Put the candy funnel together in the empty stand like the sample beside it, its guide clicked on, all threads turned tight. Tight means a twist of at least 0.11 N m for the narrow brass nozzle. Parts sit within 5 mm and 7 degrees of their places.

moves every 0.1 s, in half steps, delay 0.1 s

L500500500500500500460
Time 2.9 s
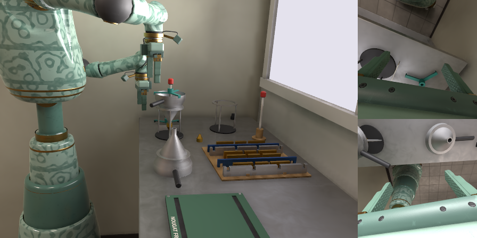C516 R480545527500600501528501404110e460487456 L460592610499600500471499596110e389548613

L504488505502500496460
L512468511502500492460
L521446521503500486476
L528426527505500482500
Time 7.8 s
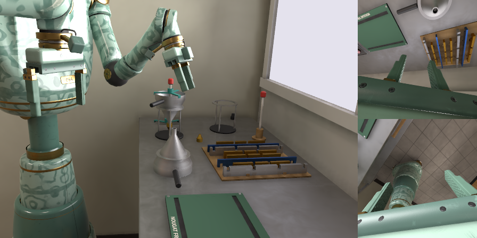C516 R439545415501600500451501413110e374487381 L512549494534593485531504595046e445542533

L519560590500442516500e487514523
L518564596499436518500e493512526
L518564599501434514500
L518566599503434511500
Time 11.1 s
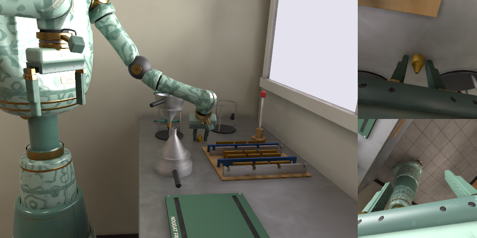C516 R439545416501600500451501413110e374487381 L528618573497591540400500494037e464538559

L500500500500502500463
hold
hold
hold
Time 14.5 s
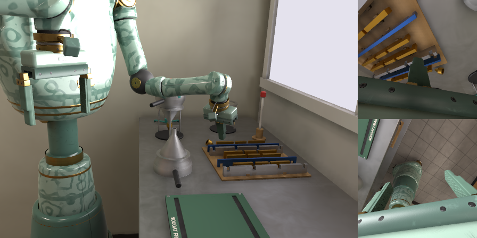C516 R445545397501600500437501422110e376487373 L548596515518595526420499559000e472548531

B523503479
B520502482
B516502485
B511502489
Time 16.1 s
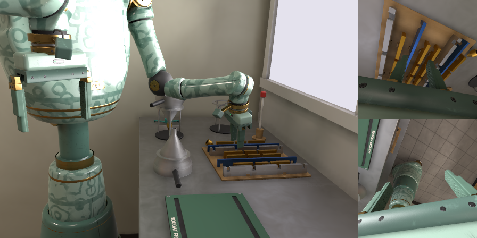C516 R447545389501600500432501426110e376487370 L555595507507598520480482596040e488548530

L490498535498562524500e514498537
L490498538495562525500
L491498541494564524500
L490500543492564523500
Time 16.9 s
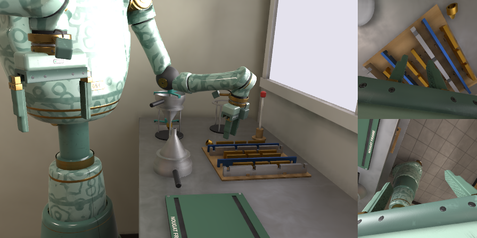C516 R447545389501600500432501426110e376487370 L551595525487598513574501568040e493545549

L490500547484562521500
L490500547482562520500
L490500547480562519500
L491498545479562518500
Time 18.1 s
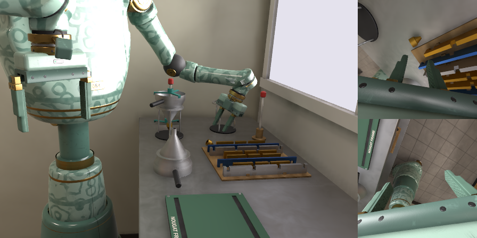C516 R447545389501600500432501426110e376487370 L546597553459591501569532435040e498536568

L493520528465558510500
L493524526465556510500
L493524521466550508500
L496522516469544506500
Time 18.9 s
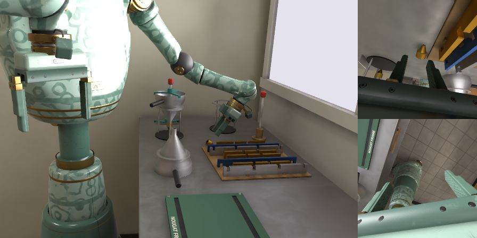C516 R447545389501600500432501426110e376487370 L543605561446584495510500400040e505534564

hold
hold
L488512489502498501495
L477526480502496501500
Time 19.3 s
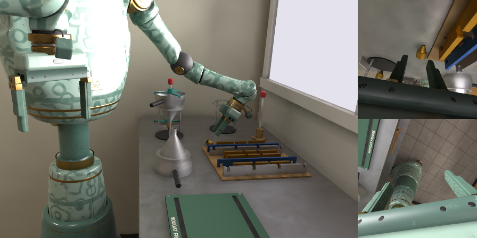C516 R447545389501600500432501426110e376487370 L543605561446584495510500400040e505534564

L472534485
L474536493
L480532496
L486522497
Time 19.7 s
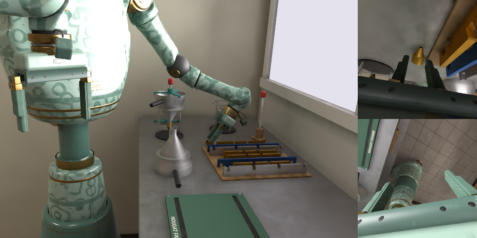C516 R447545389501600500432501426110e376487370 L537614558446584494511501401035e501537562

L492512498
hold
hold
L499498502500500500465
hold
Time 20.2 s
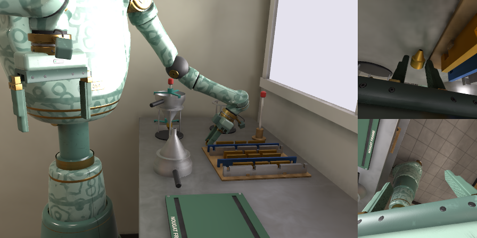C516 R447545389501600500432501426110e376487370 L536615558446584494511501401035e501537562

L500500500
hold
hold
hold
L500480500
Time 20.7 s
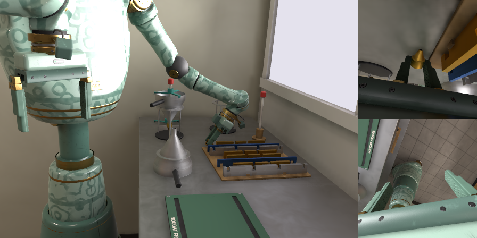C516 R447545389501600500432501426110e376487370 L536615558446584494511501401027e501537562

L498458499
L496438498
L497420496
L500408496e501456573
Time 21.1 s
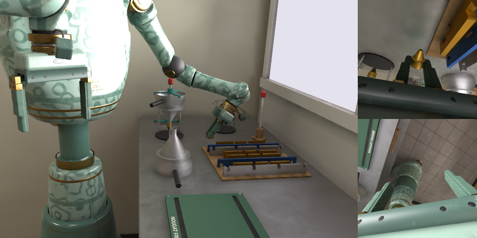C516 R447545389501600500432501426110e376487370 L536602557447584495511501401027e496537570

L498404495e515428588
L494404490e523416583
L494406483e526420565
L491422463
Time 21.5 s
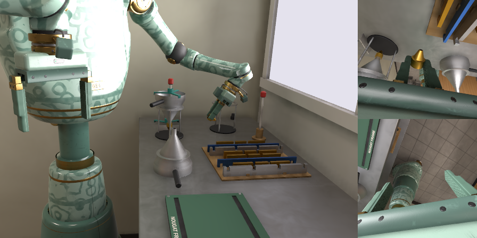C516 R447545389501600500432501426110e376487370 L536584555447584495511501401027e499525584

L490442444
L489468432
L490490431
L491502445
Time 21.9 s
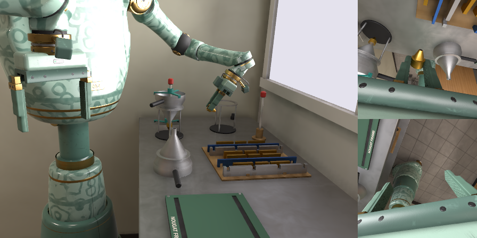C516 R447545389501600500432501426110e376487370 L533574541446584495511501401027e505516586

L493506462
L496504482
L498502495
hold
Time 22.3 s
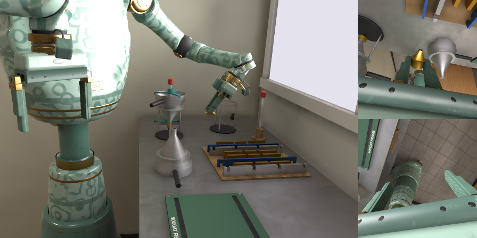C516 R447545389501600500432501426110e376487370 L532575536446584494511501401027e506518584

hold
hold
B499494505
B498484515
L496496498 B496475525
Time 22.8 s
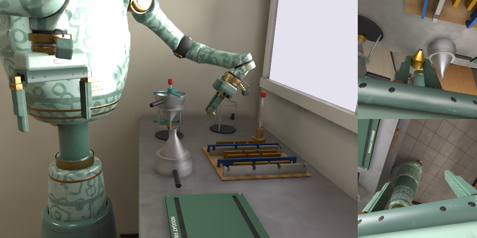C516 R447545389501600500433500426110e376487369 L532576536446584494512501401027e505518584

B494467532
B494461536
B494459538
B494462537
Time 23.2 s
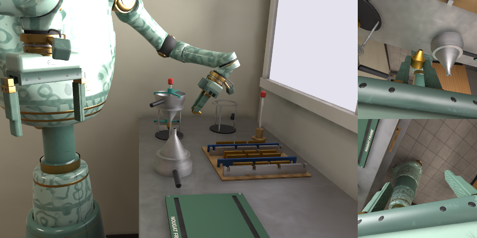C516 R445545382501600500441501419110e378487353 L514575538447584488523501403027e480518582

B495467532
B496475525
B497485515
hold
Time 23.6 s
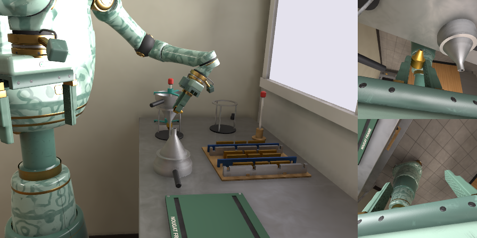C516 R445545376501600501448501415110e380487344 L500575537448584484531501405027e465518580

hold
hold
hold
hold
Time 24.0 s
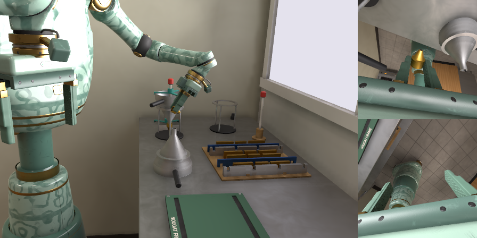C516 R446545377501600500449501414110e380487343 L499576538448584483532501405027e464518579

hold
hold
hold
L502500496504500489500
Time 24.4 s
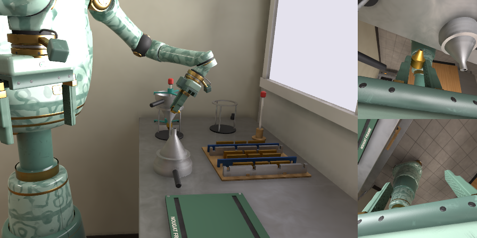C516 R445545376501600500449501414110e380487343 L499575538448584483531501405027e464518579

L502498492511500476500
L501500487517500466500
L503500481520498456500
L507500474523498446500e452536492
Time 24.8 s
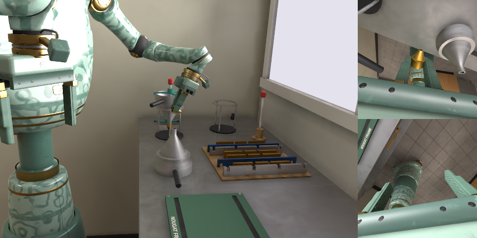C516 R445545376501600500449501414110e380487343 L499576535467594492532503405027e457521581

L508498465526500441500e453544481
L507498458527498439500e457546474
L506496455524498440500e461546467
L505494453524498440500e464546462
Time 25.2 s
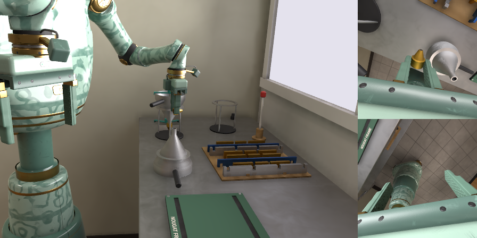C516 R445545376501600500449501414110e380487343 L501576527511599510535506406027e447531575

L505492453525498438500e470542459
L506490451523500437500
L505490450523500437500
L504490452523500437500
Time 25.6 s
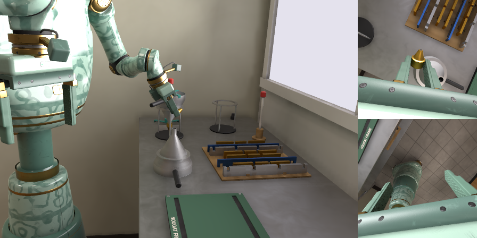C516 R445545376501600500449501414110e380487343 L502574518549584524537505407027e443538568

L503490454523500437500
L501494457522500439500
L501498462522502439500
L500502470519502444500
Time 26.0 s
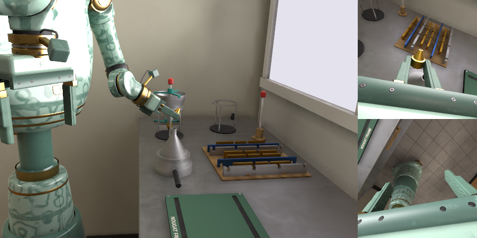C516 R445545376501600500449501414110e380487343 L502573506583542536539502408027e442545555

L498506478516502454500
L499506486511502467500
L500504491507502479500
L499502497504502489500
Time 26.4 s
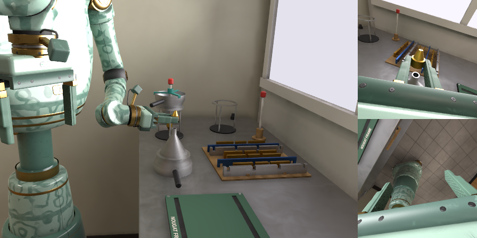C516 R445545376501600500449501414110e380487343 L501574501592510538538499407027e441548549

hold
hold
hold
L498512499501498503500
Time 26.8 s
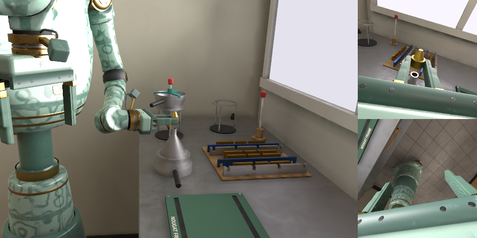C516 R445545376501600500449501414110e380487343 L501574501593507537537499407027e442548549

L497524496
L499522497
L498518499
L500514500
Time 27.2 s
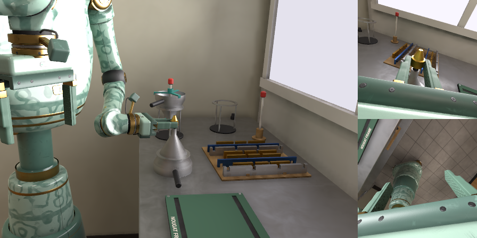C516 R445545376501600500449501414110e380487343 L501578501592507538538500407027e441549547

L500512500499502502500
L500508500499504502500
L500504500500508500500
L498500499500510500500
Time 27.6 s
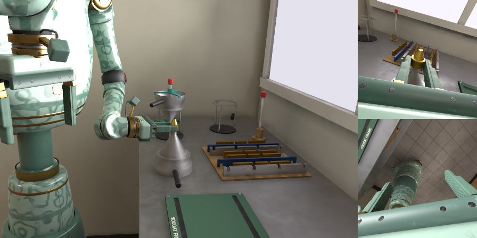C516 R445545376501600500449501414110e380487343 L501581501593508536536500407027e441548547

L498498499500508500500
L499498502500500500500
L499500502500492500500
L499500502500488500500
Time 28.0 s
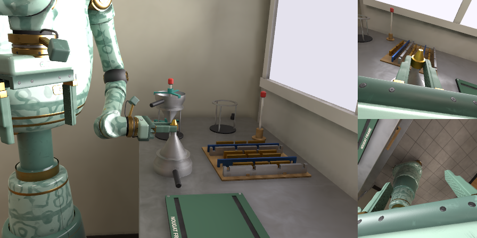C516 R445545376501600500449501414110e380487343 L501581501594508533533500406027e441548548

L501498503500486500500e495508477
L501498503500490500500
L502500501
L501500498500504500500
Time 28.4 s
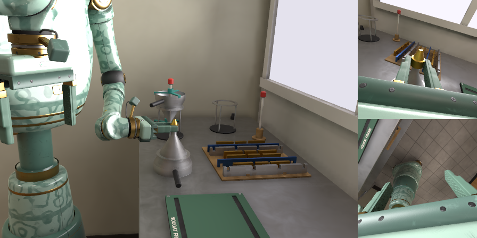C516 R445545376501600500449501414110e380487343 L501581501591508540540500409027e441549545

L501500498500506500500
L500500500500504500500
hold
L497500501
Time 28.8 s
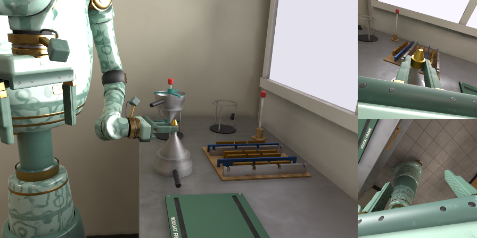C516 R445545376501600500449501414110e380487343 L501581501592508538538500407027e441549546

hold
L500500500
L500500500
hold
L500500500
L500502500
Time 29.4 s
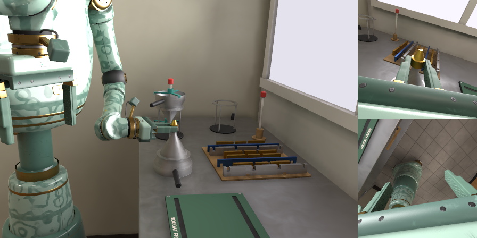C516 R445545376501600500449501414110e380487343 L501581501592508538538500407027e441549546

hold
L500502500
hold
L500500500500500500511
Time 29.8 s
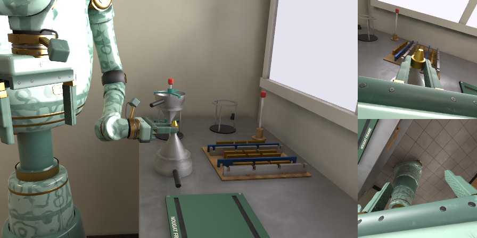C516 R445545376501600500449501414110e380487343 L501582501592508538538500407027e441549545

hold
L499500502499500502500
L499500502494502511500
L500500500490502522500
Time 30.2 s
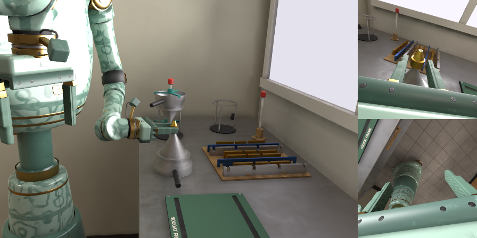C516 R445545376501600500449501414110e380487343 L501582501592512537537500407038e441549547

L500500500485500535500
L499500502481500547500
L499500502479500550500
L500500500478500552500e510490524
